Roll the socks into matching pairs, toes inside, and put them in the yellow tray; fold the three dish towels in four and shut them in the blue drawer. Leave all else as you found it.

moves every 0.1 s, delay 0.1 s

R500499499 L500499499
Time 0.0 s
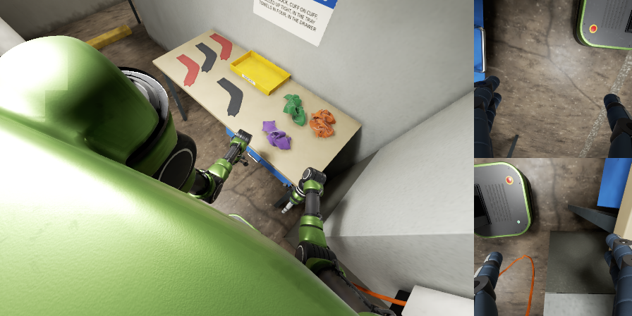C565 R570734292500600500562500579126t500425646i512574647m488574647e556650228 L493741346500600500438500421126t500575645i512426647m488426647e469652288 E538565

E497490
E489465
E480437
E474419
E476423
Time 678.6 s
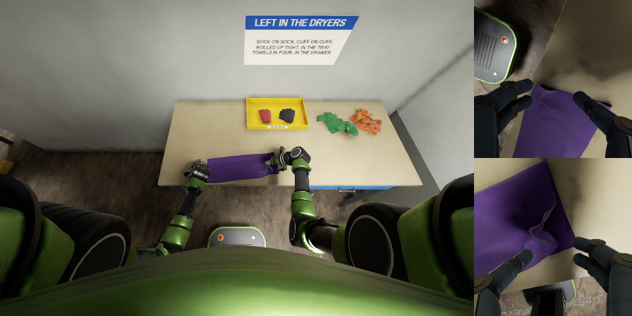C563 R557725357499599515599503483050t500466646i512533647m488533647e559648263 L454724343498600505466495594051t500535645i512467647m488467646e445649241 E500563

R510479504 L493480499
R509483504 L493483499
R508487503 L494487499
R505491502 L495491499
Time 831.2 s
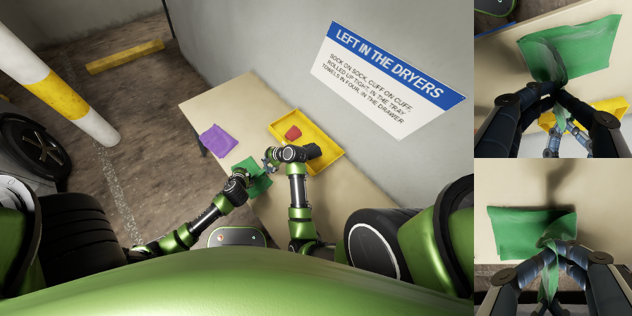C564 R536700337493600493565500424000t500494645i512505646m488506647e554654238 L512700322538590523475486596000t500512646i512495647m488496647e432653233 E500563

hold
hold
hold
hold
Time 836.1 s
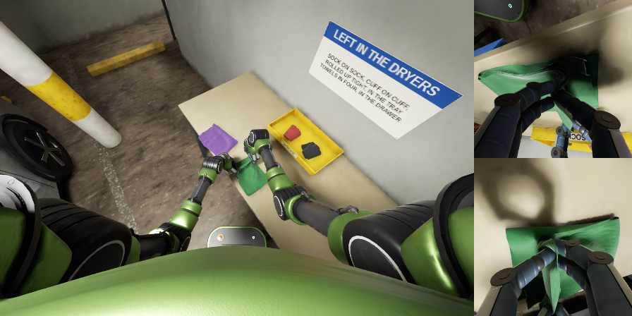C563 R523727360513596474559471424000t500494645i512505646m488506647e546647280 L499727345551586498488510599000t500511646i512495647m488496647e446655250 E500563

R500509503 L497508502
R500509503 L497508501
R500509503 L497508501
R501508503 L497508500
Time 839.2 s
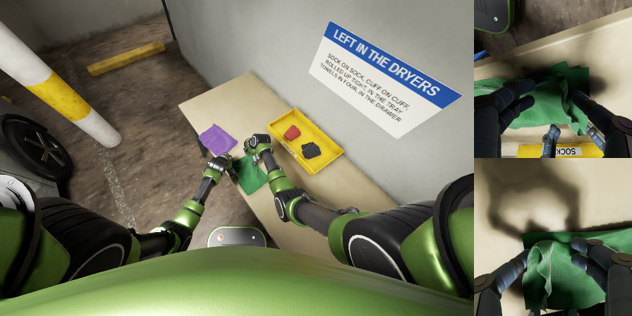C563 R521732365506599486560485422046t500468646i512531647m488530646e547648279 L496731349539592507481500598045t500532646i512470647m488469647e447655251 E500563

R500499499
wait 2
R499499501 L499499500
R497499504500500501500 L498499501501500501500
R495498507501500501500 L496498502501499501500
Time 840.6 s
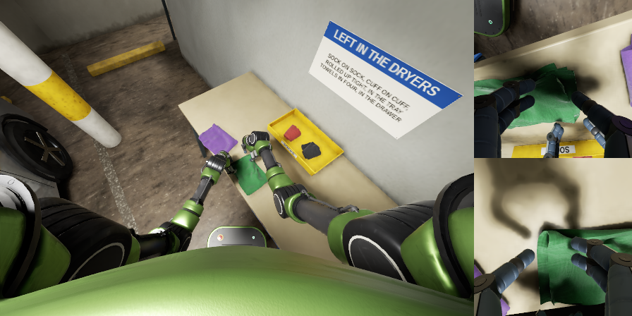C563 R517730370503600491561491421046t500468646i512531647m488530646e546647281 L492728352536593510479497598045t500532646i512470647m488469647e447655250 E500563

R503477502503500502500 L493481498
R506478500503500502500 L493481497501499501500
R508478499 L493482496
R512479496502500501500 L493483495502499501500
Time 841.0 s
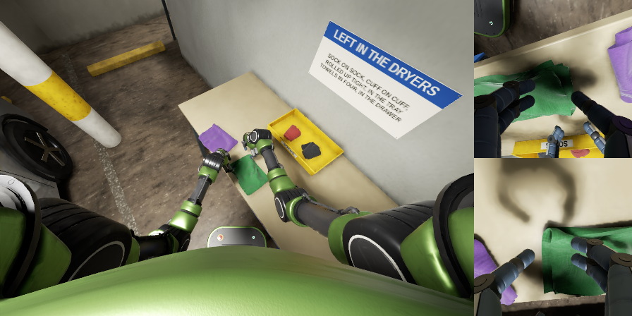C563 R518723372500600494560495420046t500468646i512531647m488530646e547648278 L490722352536593511480496598045t500532646i512470647m488469647e446655248 E500563

R515478495502500501500 L492484494
R519479493 L492484494502499501500
R522480491501500501500 L492484493
R524480491501500501500 L492485493502499501500
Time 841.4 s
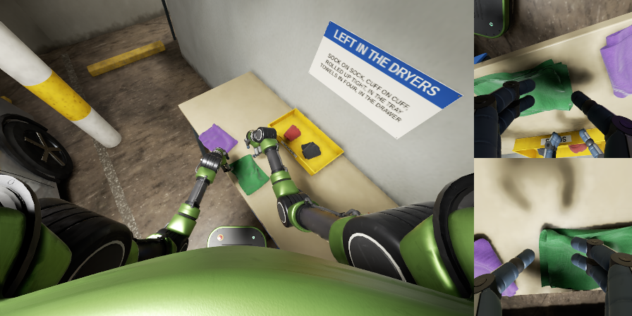C563 R522717371499600496560498420046t500468646i512531647m488530646e549650274 L488717350535593513479494598045t500532646i512470647m488469647e445655244 E500563

R524482489501500501500 L492487493
R522484491 L492489494
R518488491501500501500 L494492495501500501500
R512492494 L496495496
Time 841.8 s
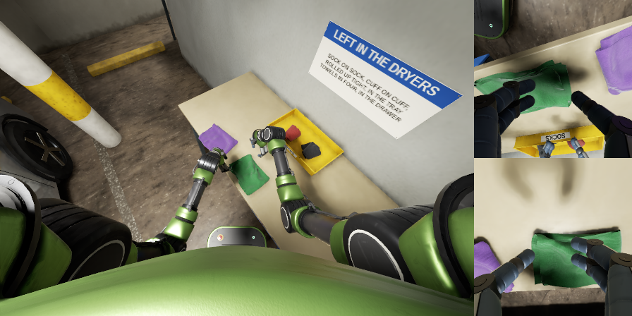C563 R529711368498600498560499420046t500468646i512531647m488530646e552651269 L485713349534593515478493597045t500532646i512470647m488469647e444655241 E500563

L498497498
hold
hold
hold
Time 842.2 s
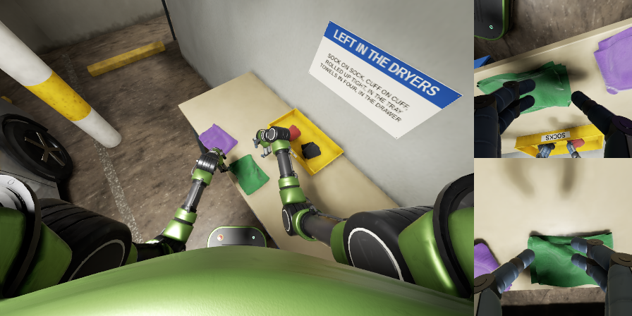C563 R532709367497600498560500420046t500468646i512531647m488530646e553652268 L484712348533593515478492597045t500532646i512470647m488469647e443655240 E500563

B500500498
B499498491
B499496481
B498494470
B498493460
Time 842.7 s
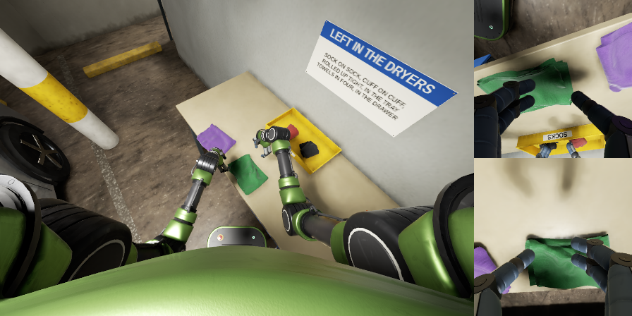C563 R534709366498600498560500420046t500468646i512531647m488530646e554652267 L486712348533593515479492597045t500532646i512470647m488469647e444655240 E500563

B497492450
B497490442
B496488435
B496487429
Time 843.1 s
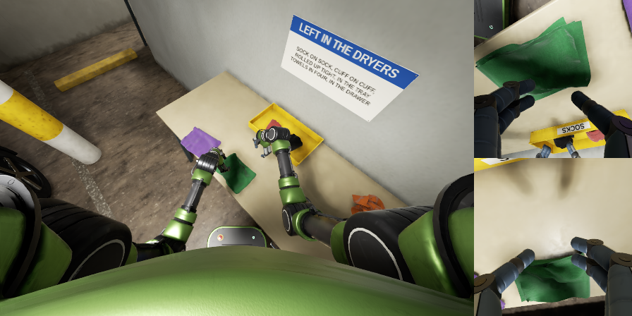C563 R539708371497600498558500418046t500468646i512531647m488530646e556651271 L490711354534593514481492598045t500532646i512470647m488469647e446654247 E500563

B495487423
B495486419
B494485416
B494485415
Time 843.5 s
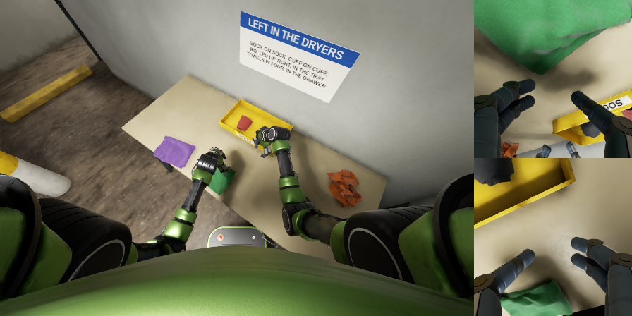C563 R537710366497600498558500418046t500468646i512531647m488530646e554652266 L488712349534593514481492598045t500532646i512470647m488469647e444655242 E500563

B494485416
B495486417
B495486420
B495487424
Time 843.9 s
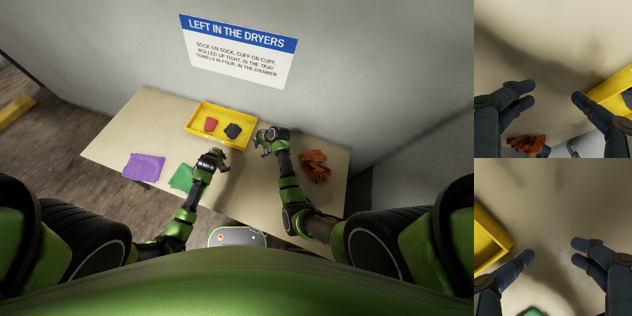C563 R536710366497600498558500419046t500468646i512531647m488530646e553653266 L487713348533593514481492598045t500532646i512470647m488469647e443656242 E500563

B496487430
B496489436
B497490443
B497492452
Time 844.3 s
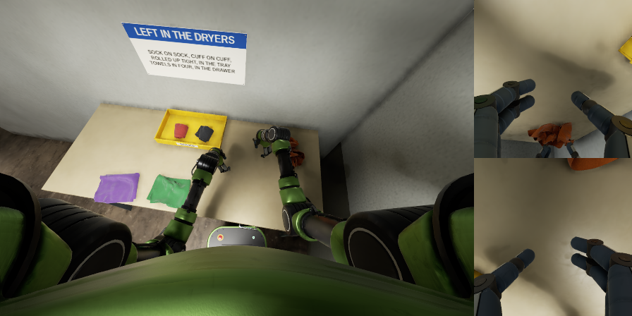C563 R539709370497600498559500419046t500468646i512531647m488530646e558651271 L491711352533593515480492598045t500532646i512470647m488469647e448654245 E500563

B498493462
B498495472
B499497482
B500499492
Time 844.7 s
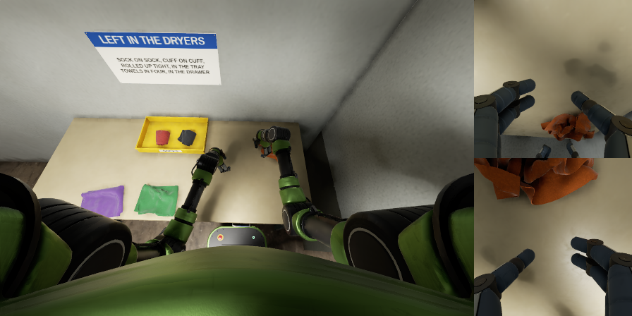C564 R532713364497600498559500419046t500468646i512531647m488530646e550656265 L483716346533593515480492598045t500532646i512470647m488469647e441659239 E500563

hold
hold
hold
hold
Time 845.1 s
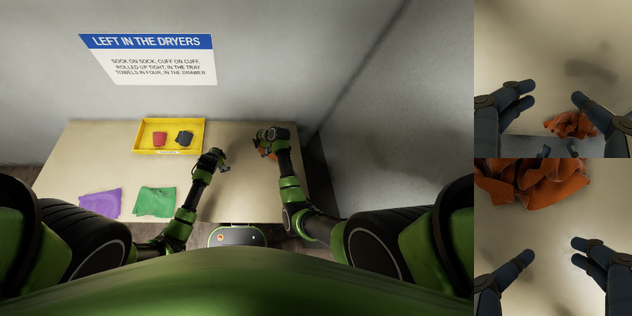C564 R530713365497600498560500420046t500468646i512531647m488530646e550656266 L482716346533593515479492597045t500532646i512470647m488469647e441659239 E500563

hold
R502500501500497499500t500505500i500495500m500496500
R503501503500494499500m500495500
R506502507500489498500t500501500i500499500m500499500
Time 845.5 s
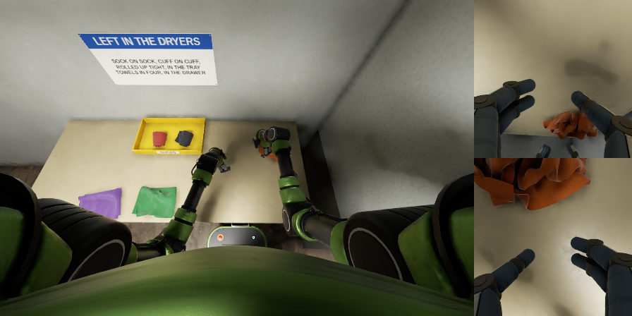C564 R531713365498600498561500421042t500470646i512529647m488529646e550656266 L482716346533593515479492597045t500532646i512470647m488469647e441659239 E500563

R508503509501485497500t500507498i500495499m500495499
R510503512501482497500t500502500i500499500m500499500
R511503513502480497500t500506499i500495499m500496500
R510502514502478497500t500499501i500500501m500500501
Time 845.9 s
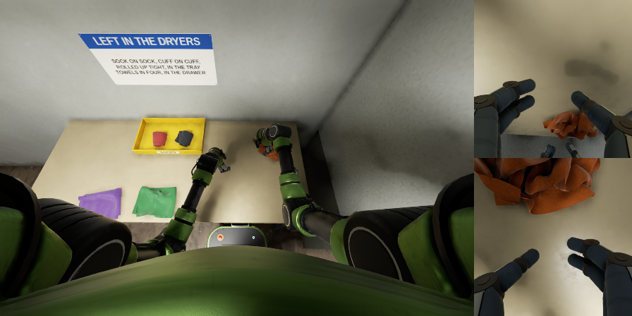C564 R533714367501600498571498429034t500475645i512525646m488525646e551655269 L482716346533593515479492597045t500532646i512470647m488469647e441659239 E500563

R509501515503478498500i500501500
R509501515503477499500
R508500516504478500500i500501500
R507499516505478501500t500499500
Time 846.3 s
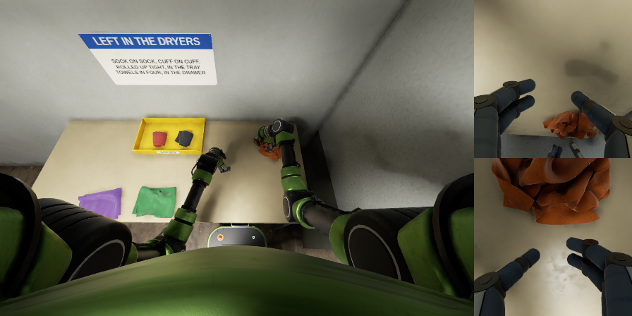C564 R536715373503600502587498450034t500474646i512526647m488525647e552652278 L482716346533593515479492597045t500532646i512470647m488469647e441659239 E500563

R506497516505478501500
R505496517506478502500
R505495517507479502500
R503494517508479503500
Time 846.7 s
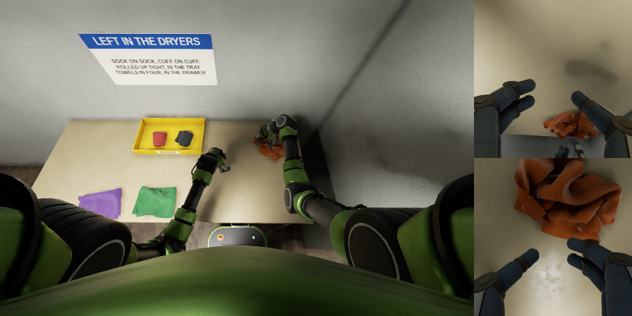C564 R538715377501600507595501469035t500474646i512526647m488525647e553650282 L482716346533593515479492597045t500532646i512470647m488469647e441659238 E500563

R503494517508480504500
R502492517509480505500
R501491517509480505500
R500489517510480506500
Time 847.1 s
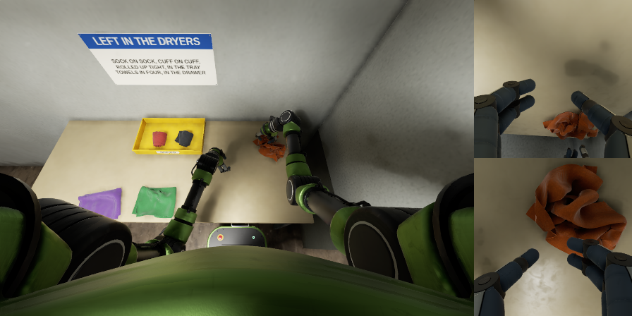C564 R539713383495599515599506491035t500473646i512526647m488525647e555647288 L482716346533593515479492597045t500532646i512470647m488469647e441659238 E500563

R500489517510481506500
R499488515510482507500
R499488514510484506500
R499488511509487506500
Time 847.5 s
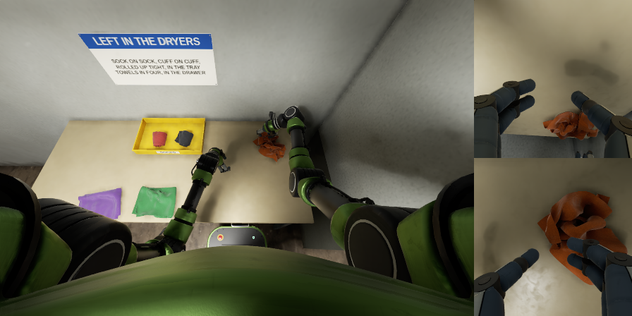C564 R539710390484596524598513515035t500473646i512526647m488525647e557643294 L482716346533593515479492597045t500532646i512470647m488469647e441659238 E500563

R499490509508490505500
R499493505
hold
hold
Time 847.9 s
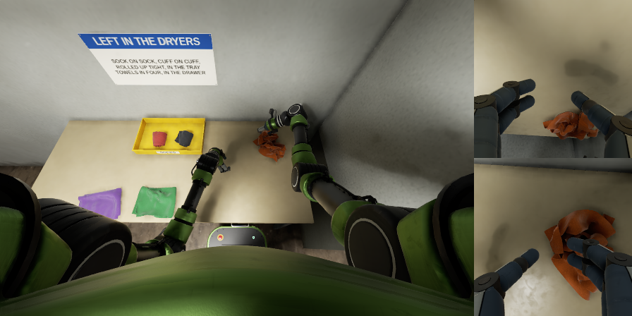C564 R538707392477593529595516526035t500473646i512526647m488525647e559641296 L482716346533593515479492597045t500532646i512470647m488469647e441659238 E500563

R500499499500499500500
hold
hold
L500500499
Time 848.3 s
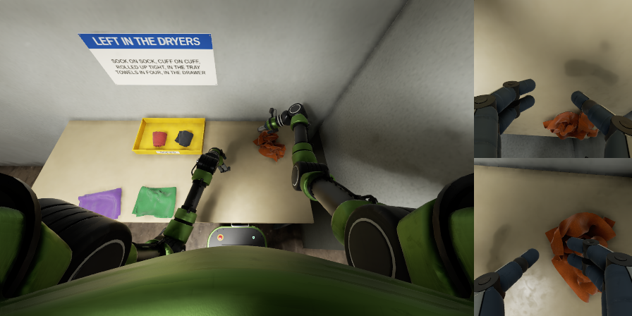C564 R538707393476592529595516527035t500473646i512526647m488525647e559641297 L482716346533593515479492597045t500532646i512470647m488469647e441659238 E500563

R500504499e500504501 L500504499e501505502
R500512499e500512501 L500512499e501513502
R500522499e500521502 L500522499e501522502
R500530499e500526502 L500531499e501528502
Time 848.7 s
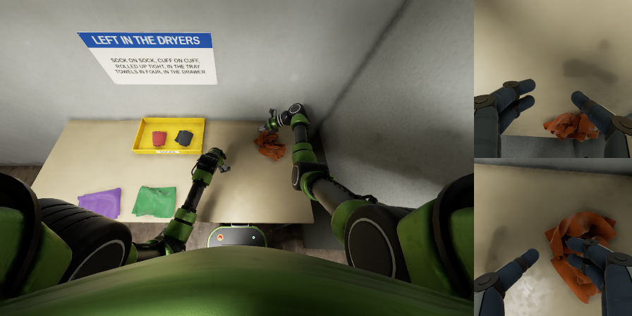C564 R538708393476592529595516527035t500473646i512526647m488525647e559641297 L482717346533593515479492597045t500532646i512470647m488469647e441659238 E500563

R500535499e500528503 L500535499e501530502
R500534499e500529502 L500534499e501530502
R499530499e500529501 L499530500e500530501
R499523499e500530499 L499523499e500530501
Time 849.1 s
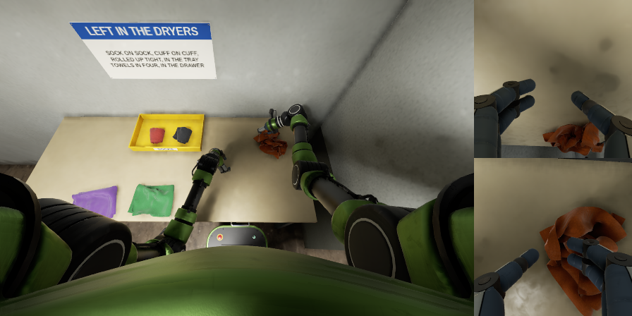C563 R540705400475592529594516530035t500473646i512526647m488525647e563636305 L485714352533593516476492597045t500532646i512470647m488469647e446654243 E500563

L499514499
L500506499
R500501499
hold
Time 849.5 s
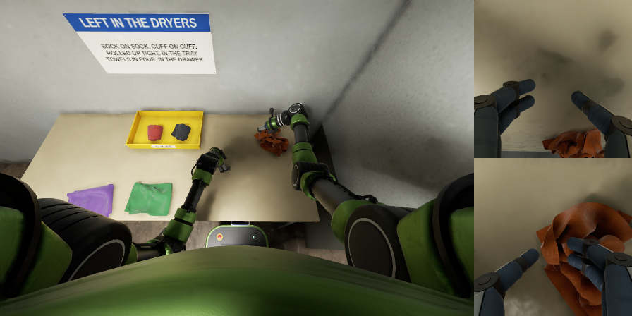C563 R543701399476592529595516527035t500473646i512526647m488525647e564635303 L487710352533593515479492597045t500532646i512470647m488469647e445653244 E500563

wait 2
R500501498
R499502498
R499504497500501499500
R499506497
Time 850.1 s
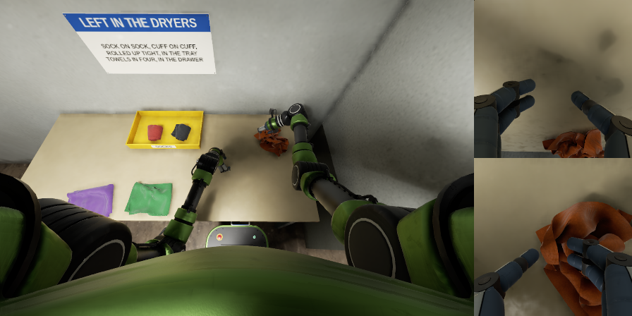C563 R543702399476592529595516527035t500473646i512526647m488525647e564635303 L487710352533593515479492597045t500532646i512470647m488469647e445653245 E500563

R499508497
R499509497501501499500
R499509498
R499508497501500498500
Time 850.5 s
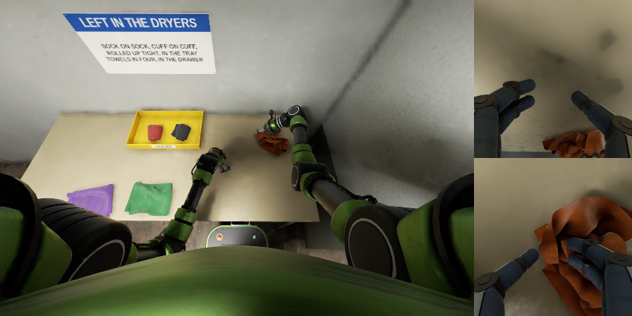C563 R543705399477593530595515526035t500473646i512526647m488525647e563635303 L487710353533593515479492597045t500532646i512470647m488469647e445653245 E500563

R499507498
R499505498
hold
hold
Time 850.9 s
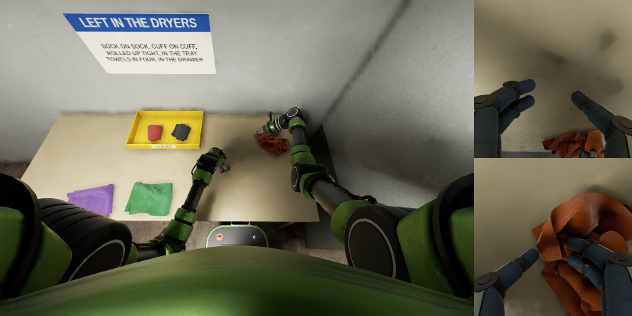C563 R543707398478593530595514527035t500473646i512526647m488525647e563636303 L487710353533593515479492597045t500532646i512470647m488469647e445653245 E500563

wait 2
Rt500505500i500495500m500494500
R499500498
R498500498t500505500i500495500m500494500
R498500498500500501500t500505500i500495500m500494500
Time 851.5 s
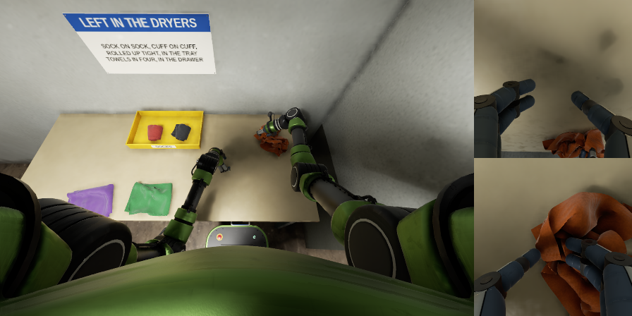C563 R543707398478593530595513527029t500477646i512523647m488522647e563636303 L487710353533593515479492597045t500532646i512470647m488469647e445653245 E500563

R498499499t500505500i500495500m500494500
R498499499t500505500i500495500m500494500
R498499499499500501500t500505500i500495500m500494500
R498500499499500502500t500505500i500495500m500494500
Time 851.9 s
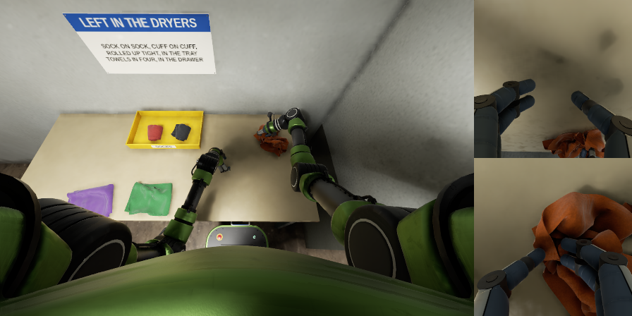C563 R542707398478593530595514527017t500482646i512518647m488516647e563636303 L487710353533593515479492597045t500532646i512470647m488469647e446653245 E500563

Rt500505500i500495500m500494500
R498500499500499502500t500506500i500494500m500494500
Rt500506500i500494500m500494500
R498499498500499501500t500506500i500494500m500494500
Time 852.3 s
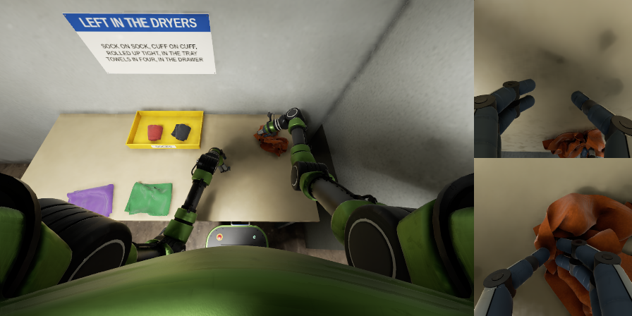C563 R541708398476593529595516527005t500488646i512512647m488509647e563635303 L487710353533593515479492597045t500532646i512470647m488469647e446653245 E500563

Rt500506500i500494500m500493500
R498500498500500502500t500506500i500494500
Rt500506500i500494500m500495499
R498500499500500502500t500506497i500496498m500493497
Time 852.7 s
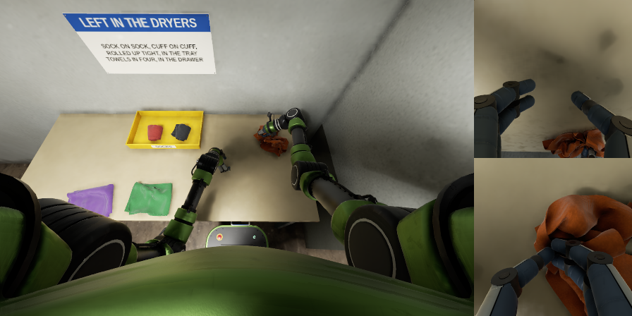C563 R541708398475592529595517527000t500494646i512506647m488504648e563635304 L487710353533593515479492597045t500532646i512470647m488469647e445653245 E500563

Rt500515492i500489494m500486493
Rt500523486i500482490m500480489
Rt500524485i500481490m500478488
hold
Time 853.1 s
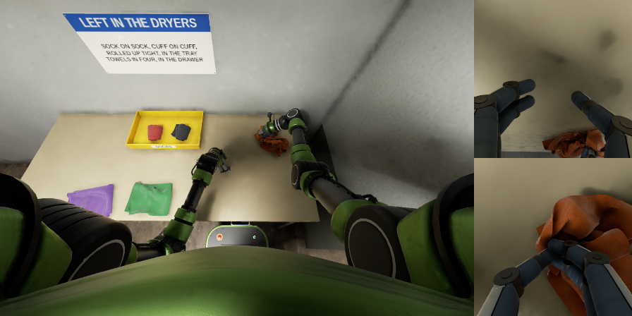C563 R540708398473592529594519527000t500498645i512502646m488502647e563635304 L487710353533593515479492597045t500532646i512470647m488469647e445653245 E500563

Rt500521487
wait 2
R500495499t500517490i500487493m500485492
R500492499t500500497i500501498m500501497
R500488498t500486500i500515500m500519501
R500487498t500481501i500521501m500523500
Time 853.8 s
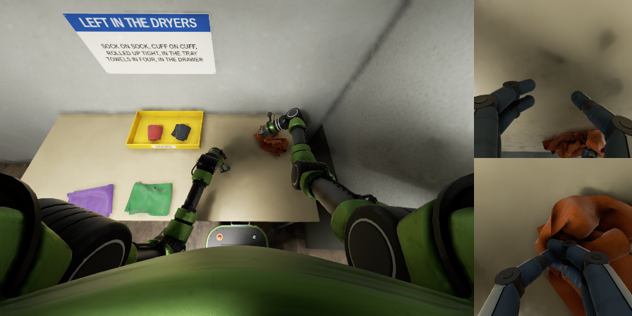C563 R540707398473592529594519528000t500498644i512502646m488501647e563635304 L487710352533593515479492597045t500532646i512470647m488469647e445653245 E500563

R500486498
R500486499t500484502i500514501m500513500
R500486499m500506500
R500486499
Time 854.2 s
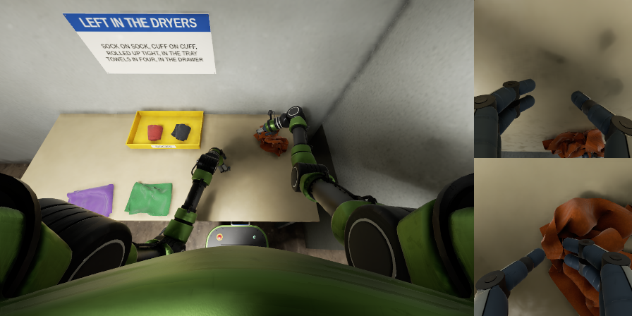C563 R541703398473592529594519527026t500480645i512522647m488523647e563636302 L487710353533593515479492597045t500532646i512470647m488469647e445653245 E500563

R499486499
R499487499
R499490499
hold
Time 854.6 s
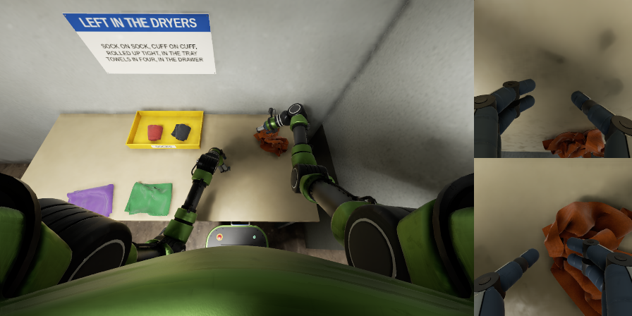C563 R541699398473592529594519527035t500473646i512526647m488525647e563637301 L487710352533593515479492597045t500532646i512470647m488469647e445653245 E500563

hold
hold
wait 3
R499501499t500492500i500507500m500508500
R498503499
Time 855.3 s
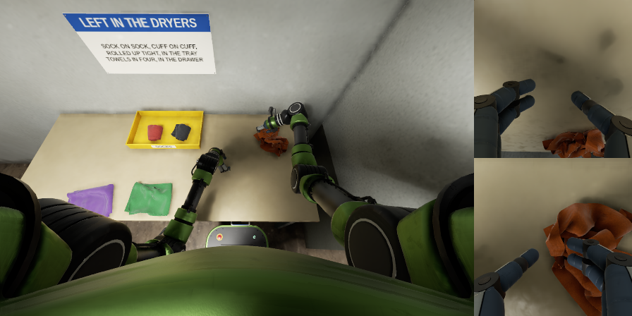C563 R540698398473592529594519527036t500473646i512526647m488526647e563637301 L487710353533593515479492597045t500532646i512470647m488469647e445653245 E500563

R497506499t500494500
R496508499
R496510500
R496510500
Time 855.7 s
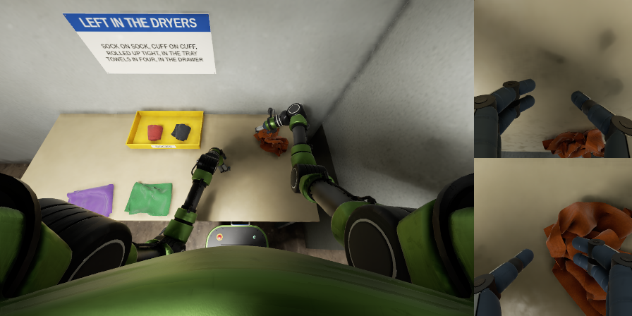C563 R540700398473592529594519527049t500466646i512532647m488533647e563636302 L487710353533593515479492597045t500532646i512470647m488469647e445653245 E500563

R496511499
R497511499
R498513499
R499513499
